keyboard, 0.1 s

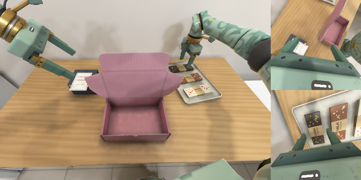R 286 405 540, 1 100 -1, 20 -1 -98, 70. L -202 217 288, 54 82 17, 30 0 -95, 110. Base. Camera 465, 0 78 63, 100 0 0

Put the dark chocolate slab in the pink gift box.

R> a2 f8 s1
